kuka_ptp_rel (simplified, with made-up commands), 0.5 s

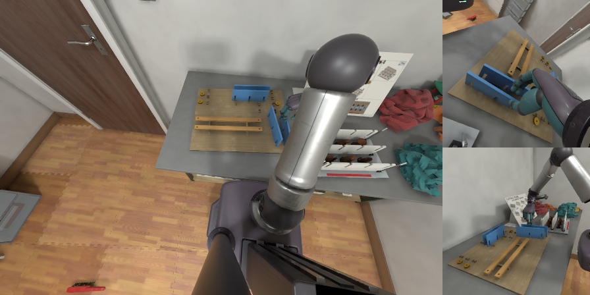R joints 3 38 -31 89 46 88 -144, 481 -94 109, 0 0 -100, -11 99 0, 20, tips 15 29 124, 24 64 126, 6 64 126, -10 40 66, -21 39 59. Torso joints 606. Base. Camera 4 162 671, 44 6 -90, 14 -99 0

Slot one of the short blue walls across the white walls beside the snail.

PTP_REL {A1 0.85, A2 2.60, A3 1.17, A4 0.87, A5 0.85, A6 -2.66, A7 -1.40}
